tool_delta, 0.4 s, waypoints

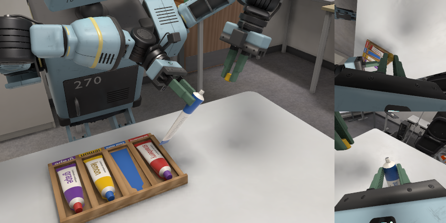R 46 376 679, 63 49 -60, -45 -41 -80, 36. L 145 344 743, -36 92 -15, 68 15 -72, 16. Base. Camera 553, -2 51 86, 100 5 0

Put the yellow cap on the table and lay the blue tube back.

R457548507502457531494 L584524614487538513494 B500500500
